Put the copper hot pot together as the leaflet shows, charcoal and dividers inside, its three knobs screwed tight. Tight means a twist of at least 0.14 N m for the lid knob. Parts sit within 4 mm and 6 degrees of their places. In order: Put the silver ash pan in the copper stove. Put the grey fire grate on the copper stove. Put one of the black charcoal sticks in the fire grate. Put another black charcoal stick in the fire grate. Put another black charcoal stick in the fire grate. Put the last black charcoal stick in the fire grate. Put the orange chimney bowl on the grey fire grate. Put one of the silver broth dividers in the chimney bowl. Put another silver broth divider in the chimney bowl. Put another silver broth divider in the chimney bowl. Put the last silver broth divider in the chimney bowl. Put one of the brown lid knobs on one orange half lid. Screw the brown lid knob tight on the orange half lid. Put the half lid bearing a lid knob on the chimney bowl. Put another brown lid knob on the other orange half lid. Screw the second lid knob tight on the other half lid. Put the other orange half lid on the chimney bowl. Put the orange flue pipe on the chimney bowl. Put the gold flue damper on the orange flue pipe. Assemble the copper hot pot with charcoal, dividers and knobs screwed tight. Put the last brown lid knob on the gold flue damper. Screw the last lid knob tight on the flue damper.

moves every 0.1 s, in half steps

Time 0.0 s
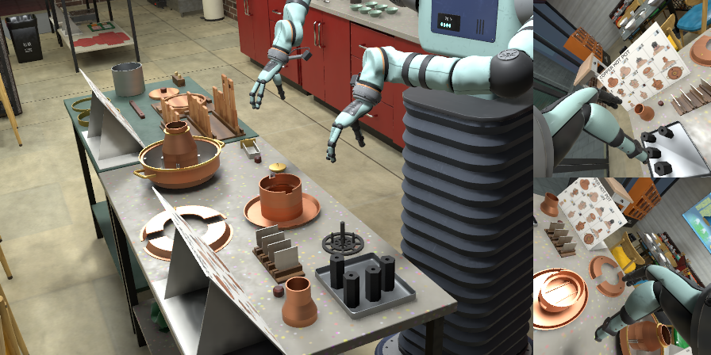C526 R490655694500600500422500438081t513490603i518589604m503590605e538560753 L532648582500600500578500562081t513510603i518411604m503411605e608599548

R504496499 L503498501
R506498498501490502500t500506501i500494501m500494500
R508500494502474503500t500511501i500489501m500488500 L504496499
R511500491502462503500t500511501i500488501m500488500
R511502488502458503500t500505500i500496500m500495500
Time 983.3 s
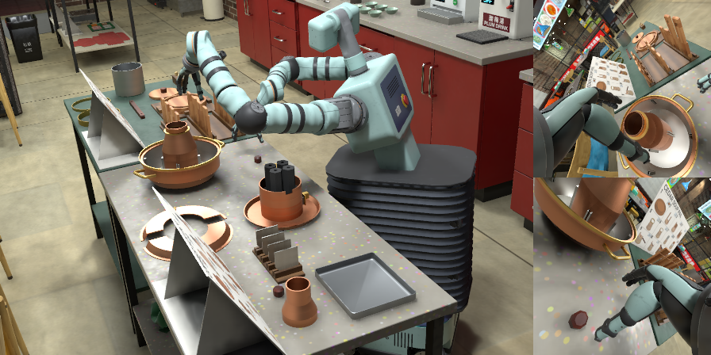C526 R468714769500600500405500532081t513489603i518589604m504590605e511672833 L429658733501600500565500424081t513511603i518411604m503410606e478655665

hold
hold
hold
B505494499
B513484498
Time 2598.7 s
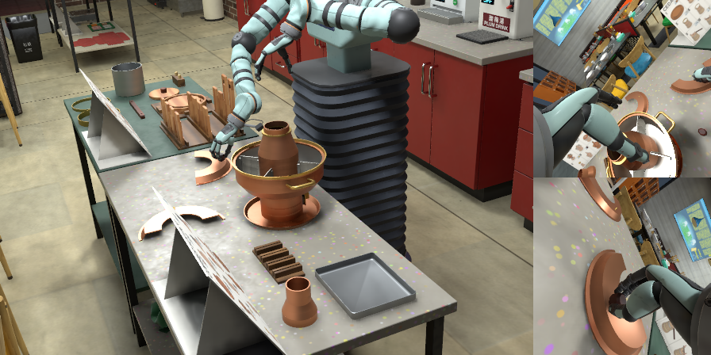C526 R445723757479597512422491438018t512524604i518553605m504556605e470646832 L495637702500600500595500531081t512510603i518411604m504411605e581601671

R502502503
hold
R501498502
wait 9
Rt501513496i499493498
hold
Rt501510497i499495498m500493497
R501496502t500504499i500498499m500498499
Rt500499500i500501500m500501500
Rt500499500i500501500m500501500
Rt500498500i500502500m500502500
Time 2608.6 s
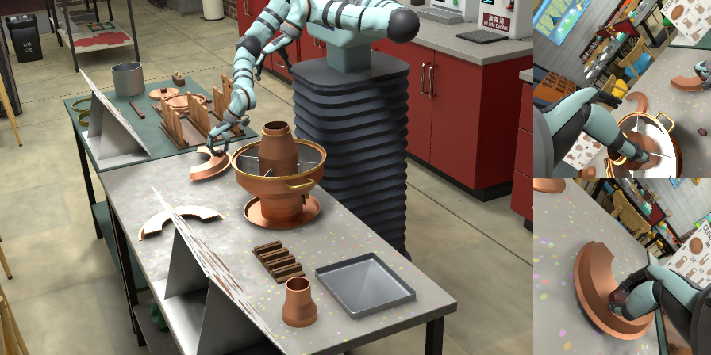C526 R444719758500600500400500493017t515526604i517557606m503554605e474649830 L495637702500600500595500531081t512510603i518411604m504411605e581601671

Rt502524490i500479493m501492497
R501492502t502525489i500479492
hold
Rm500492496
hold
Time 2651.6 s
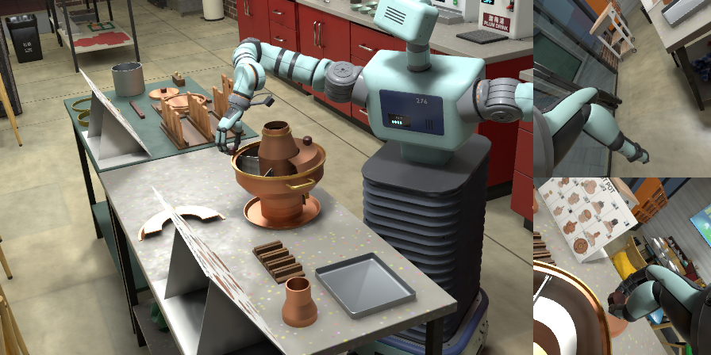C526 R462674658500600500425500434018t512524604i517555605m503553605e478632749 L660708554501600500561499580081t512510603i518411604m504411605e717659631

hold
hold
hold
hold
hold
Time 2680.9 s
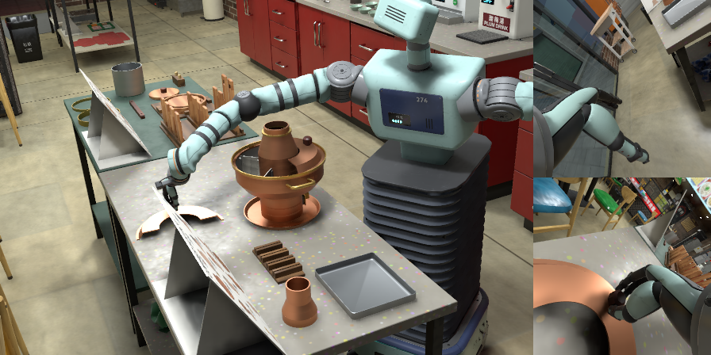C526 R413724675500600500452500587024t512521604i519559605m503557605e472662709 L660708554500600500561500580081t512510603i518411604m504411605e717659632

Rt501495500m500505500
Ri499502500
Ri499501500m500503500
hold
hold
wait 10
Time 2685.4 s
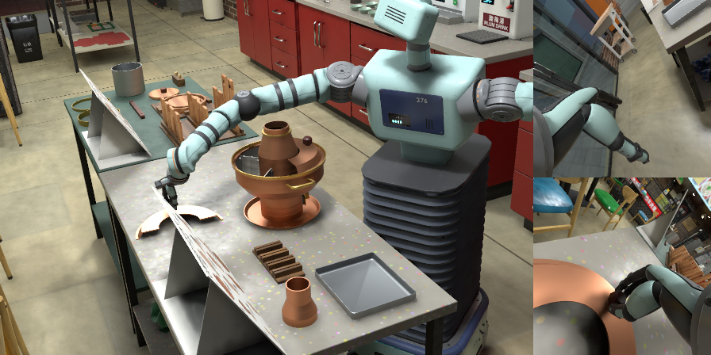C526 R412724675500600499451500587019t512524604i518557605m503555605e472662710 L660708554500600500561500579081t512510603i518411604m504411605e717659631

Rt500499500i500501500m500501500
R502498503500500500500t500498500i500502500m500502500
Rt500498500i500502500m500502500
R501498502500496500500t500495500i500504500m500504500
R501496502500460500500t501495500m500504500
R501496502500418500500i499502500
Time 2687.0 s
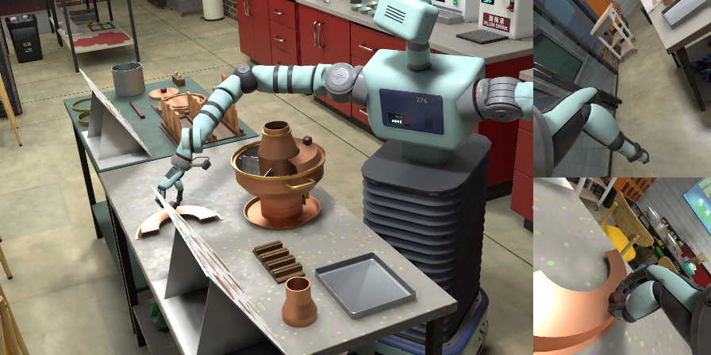C526 R412724675500600500416500446020t513524603i518557605m504557604e473651743 L660708554500600500561500580081t512510603i518411604m504411605e717659631

R503498501499510498500t501515496i499489497m500495499
R501498502499526498500i499488497
R501500502500544500500t501515496m500495499
R501500502500556500500t502515495
R501500502500562500500
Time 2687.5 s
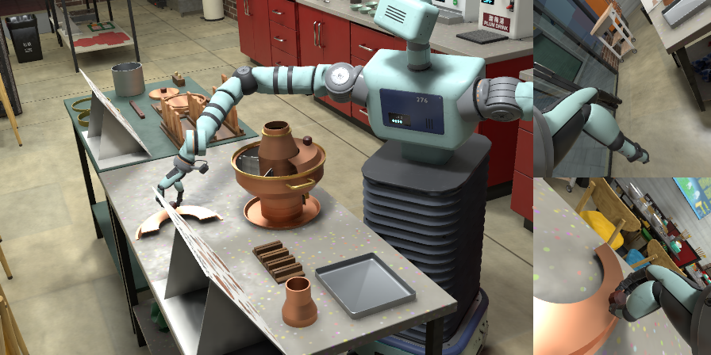C526 R412724675500600500403500474019t512525604i518556605m503556605e472652740 L660708554500600500561500580081t512510603i518411604m504411605e717659631

R501500502503566501500
R501500502503566501500e493516454
R501500502500564500500
R501500502500564500500
R501500502502566499500
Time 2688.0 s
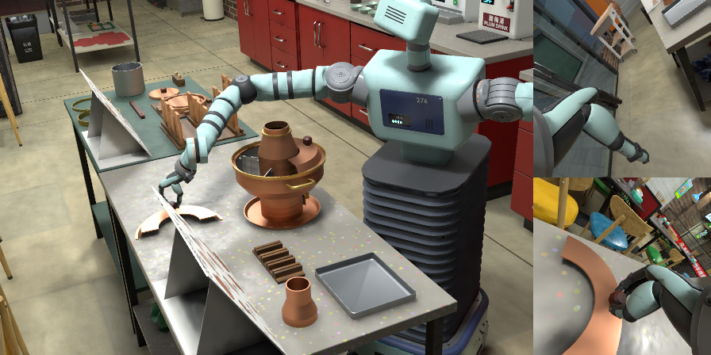C526 R412724675500600499407500536019t512525604i518556605m503556605e471657729 L660708554500600500561500580081t512510603i518411604m504411605e717659631

R503500501502566499500
R503500501502564499500
R503500501502564499500
R503500501502564499500t503514496i499489497
R503500501500546500500t502506499i500495499m500498500
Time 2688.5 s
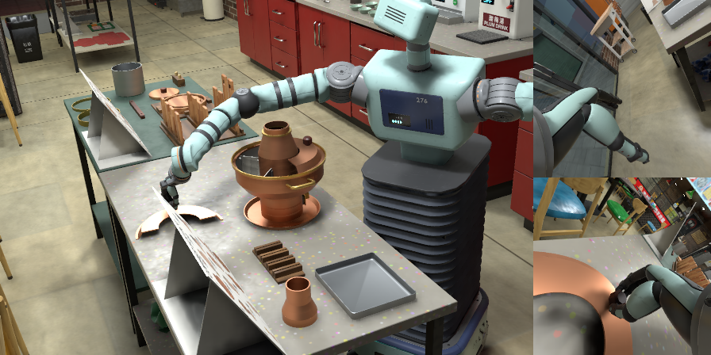C526 R412724675500600500445501584019t512525604i518556605m503556605e472662712 L660708554500600500561500580081t512510603i518411604m504411605e717659631

R503498501t500499500i500501500m500501500
hold
Rt500499500i500502500m500502500
Rt500498500i500502500m500502500
Rt500496500i500504500m500504500
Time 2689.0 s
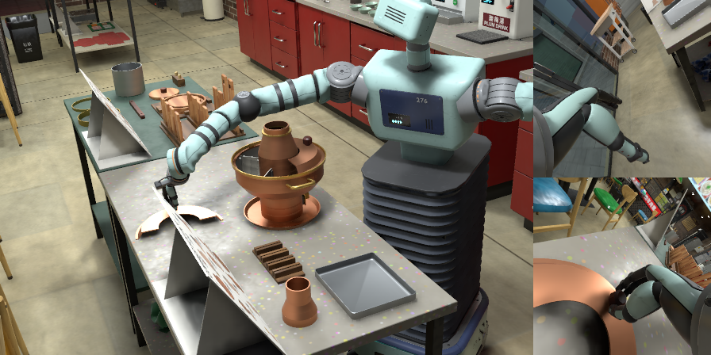C526 R412724675500600500452500588023t512523604i518559605m503558605e472662709 L660708554500600500561500580081t512510603i518411604m504411605e717659632

hold
Rt500496500i500501500
Rt501497500
Ri499500500m500501500
Rt501498501
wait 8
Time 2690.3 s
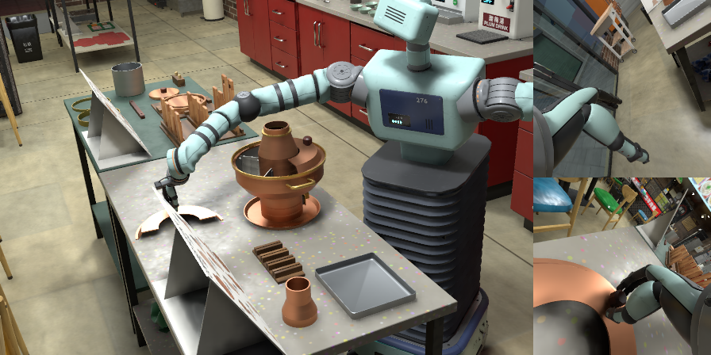C526 R412724675500600500452500588033t512516605i517562605m503562605e472662709 L660708554500600500561500580081t512510603i518411604m504411605e717659632

hold
hold
R501496504500462500500
R500496507500422500500e487474578
R500496507500410500500
R502496506500408500500
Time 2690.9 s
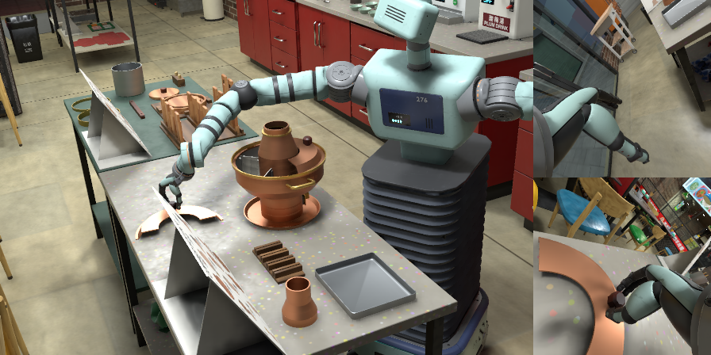C526 R412724676500600501418500557033t512516605i517562605m503562605e471658723 L660708554500600500561500579081t512510603i518411604m504411605e717659632

R502498503500406500500
R501498502499406498500
R501496502499408498500
R501496502497408499500t500504500i500497500m500498500
R501496502497410499500t500506500i500492500m500492500
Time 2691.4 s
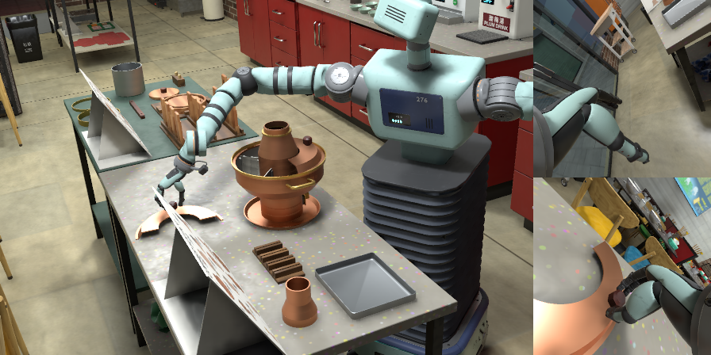C526 R412724676500600502407501464030t513518605i517560605m503561605e472652740 L660708554500600500561500579081t512510603i518411604m504411605e717659631

R501496502497416499500t500506500i500490500m500489500
R501496502497444499500t500505500i500495500m500495500
Ri500501500m500496500
R501496502498496501500t500507498i500495498m500500499
R501496502498500501500t501514496i500490497m501497499
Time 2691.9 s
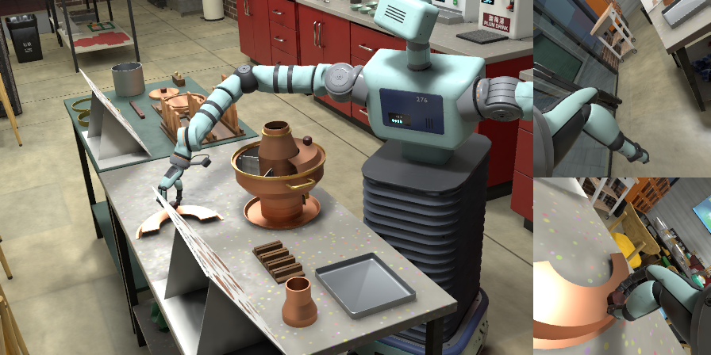C526 R412724676500600501424500436021t513522605i517556606m503553605e473652744 L660708554500600500561500579081t512510603i518411604m504411605e717659631

R501498502500512500500t501519494i500486496m501495498
R501498502500528500500t501518494
R503500501500546500500t501519494i499485496m500494498
R501500502500562500500t503518494e493502476
R500500500500570500500t504518494
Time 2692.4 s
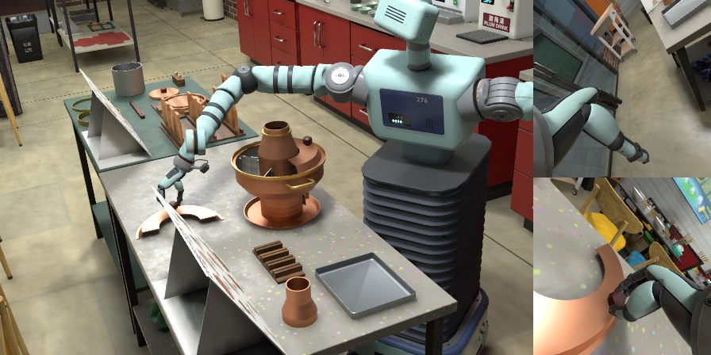C526 R412724676500600500404500471018t511523604i518554606m503552605e473651741 L660708554500600500561500580081t512510603i518411604m504411605e717659631

R500500500500570500500
R500500500500570500500
R501500502501570502500
R501500502503572501500t505520493i499487495m500496498
R501500502502570499500
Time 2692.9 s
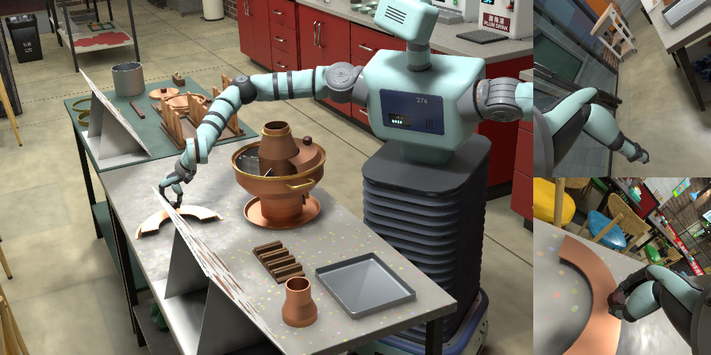C526 R412724676500600500405500532018t511523604i518554606m503552605e471656730 L660708554500600500561500580081t512510603i518411604m504411605e717659631

R502500499500570500500
R503500501500570500500
R501500502502570499500
R501500502502570499500t504516496i500488497m501496499
R503498501502546499500t502507499i500495499m500499500
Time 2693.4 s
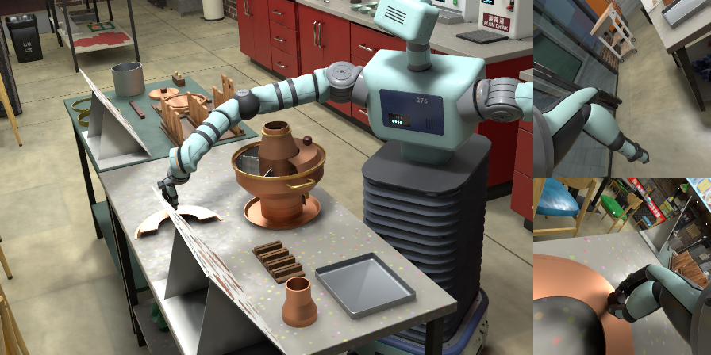C526 R412724676500600500449500586018t512523604i518555606m503552605e472662712 L660708554500600500561500580081t512510603i518411604m504411605e717659631

R503498501502518499500t500499500i500501500m500501500
R501498502500504500500
Rt500498500i499502500m500502500
Rt500498500i499502500m500502500
R502498503500496500500t500496500i500504500m500505500
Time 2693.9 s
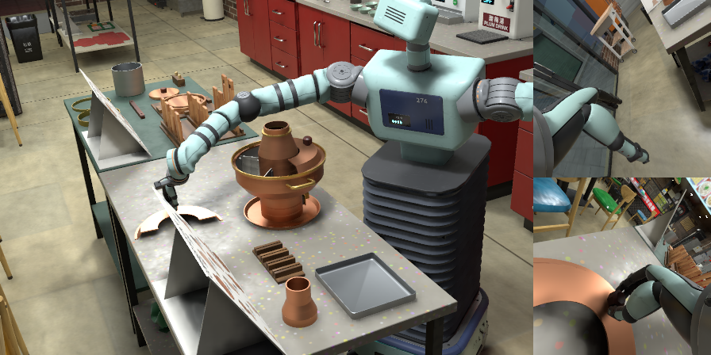C526 R412724676500600500452500588024t511520604i517558606m503555605e472663709 L660708554500600500561500580081t512510603i518411604m504411605e717659632

R501496502500462500500t501495500i500505500m500507500
R501494502500420500500t501497500e487472578
R503496505499400498500
R503496505499394498500
R501496502499392498500
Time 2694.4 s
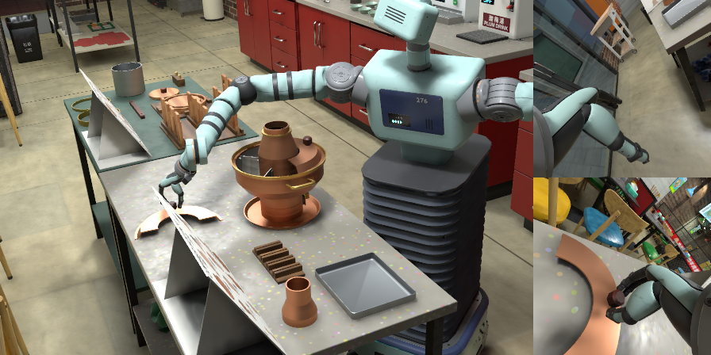C526 R412724676500600501403500526033t512517604i517562606m503561605e471656729 L660708554500600500561500580081t512510603i518411604m504411605e717659632

R501498502499392498500t501502500i501497499m500499500
R501498502497396499500t501508500i501493499m500493500
R501496502497400499500t500510500i500494500m500490500
R499494503497428499500t500504500m500496500
R499494503497468499500t500499500i500502500m500495500
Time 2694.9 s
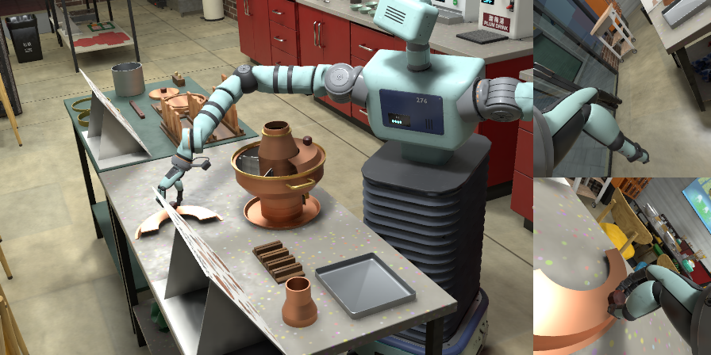C526 R412724676500600501414501449021t513523605i518558606m503555605e473652743 L660708554500600500561500579081t512510603i518411604m504411605e717659631

Rt500504499i500496499m501499500
Rt501512497i500492498m501497499
R503498501498510501500t501516495i500489497m501496498
R503500501498526501500
R501500502500542500500t502515495i499489497m500495498e496504483
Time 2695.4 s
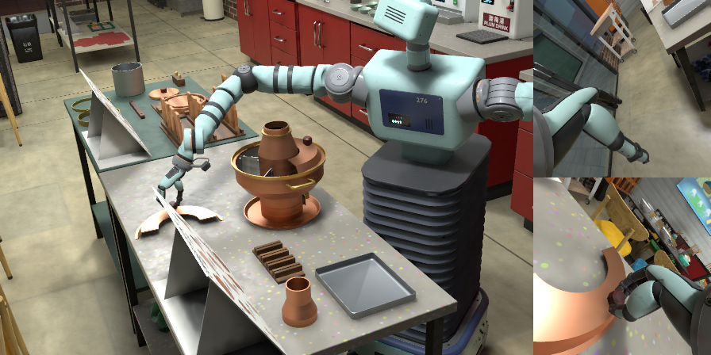C526 R412724676500600500411500454018t512525604i518556605m504554605e473652743 L660708554500600500561500579081t512510603i518411604m504411605e717659631

R500500500500556500500t503517495i499488497m500494498
R500500500500562500500
R500500500500564500500
R500500500500566500500t504518494
R501500502503564501500
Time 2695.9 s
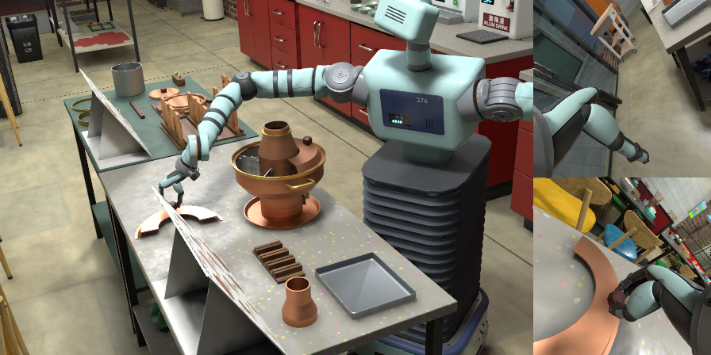C526 R412724676500600500401500517018t512524604i518555605m504553605e471655735 L660708554500600500561500580081t512510603i518411604m504411605e717659631

R499500503503564501500e495514443
R499500503500566500500
R501500502500566500500
R501500502502564499500
R501500502502564499500
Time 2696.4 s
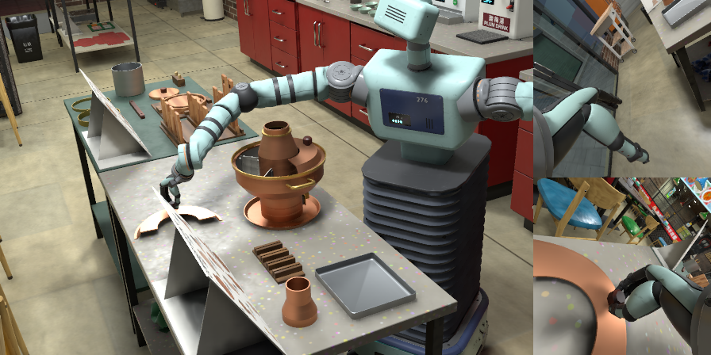C526 R412724676500600500430500571018t512524604i518556605m504553605e471659720 L660708554500600500561500580081t512510603i518411604m504411605e717659631

R501500502500564500500t504517495
R501500502500548500500t502508498i499495499m500498499
R501498502502522499500t500499500i500501500m500501500
hold
Rt500499500i500501500m500502500
Rt500498500i500502500m500502500
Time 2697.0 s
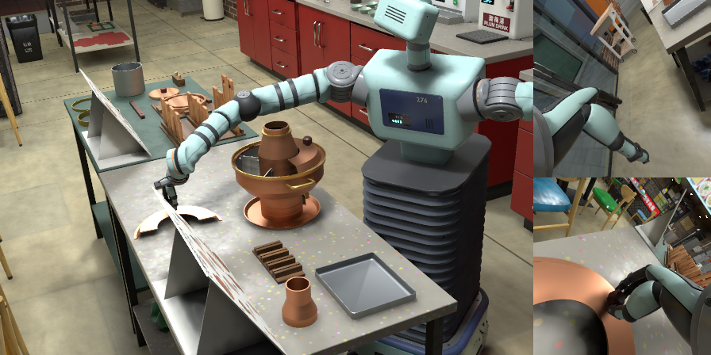C526 R412724676500600500452500588022t512522604i518558606m504555605e472662709 L660708554500600500561500580081t512510603i518411604m504411605e717659632

Rt500497500i500503500m500503500
Rt501494500i500505500m500507500
Rt501495500i500503500
hold
Rt500499500i499500500
hold
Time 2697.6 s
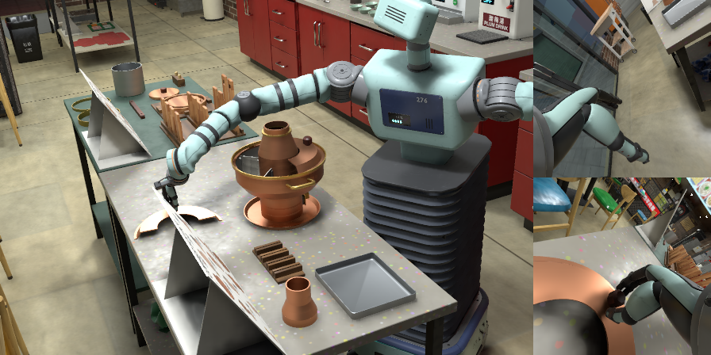C526 R412724676500600501452500588033t513516604i518562606m503562605e472662709 L660708554500600500561500580081t512510603i518411604m504411605e717659632

hold
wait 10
R499496503500462500500
R497496502498424501500
R499494503498412501500
R502496503500410500500
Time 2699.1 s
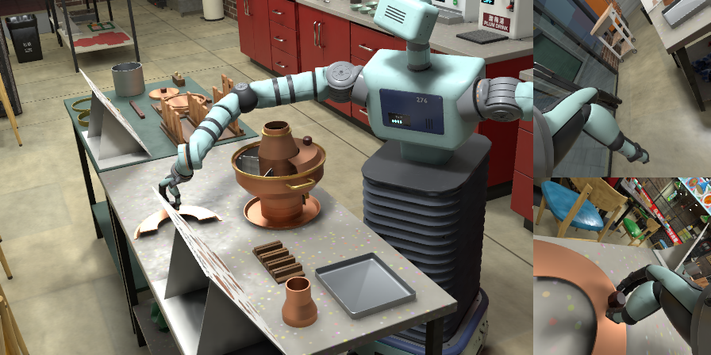C526 R412724676500600501418499558033t513516604i517562606m503562605e471659723 L660708554500600500561500579081t512510603i518411604m504411605e717659632

R501498502500410500500
R500496500497410499500
R501496502497408499500
R501496504499408498500t500503500i500496500m500497500e508476548
R502496503499412498500t500508500i500491500m500492500
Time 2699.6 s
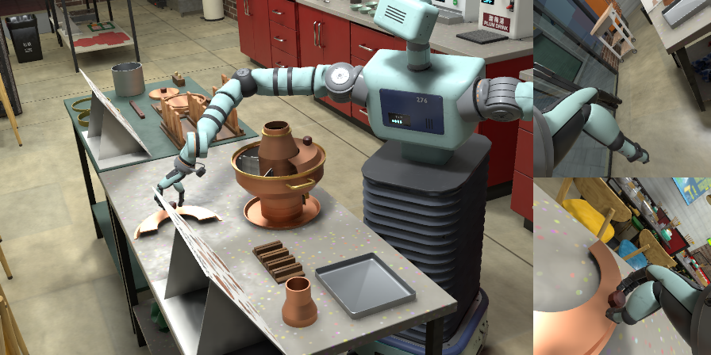C526 R412724676500600501403500475032t513517604i517561606m503562605e472652740 L660708554500600500561500579081t512510603i518411604m504411605e717659631

R501496502497418499500t500511500i500494500m500490500
R498494501497446499500t500504500i500496500m500495500
Rt500499500m500498500
R501496502498496501500t500506498i500493498m500499499
R501496502498502501500t501514496i500488496m500497498
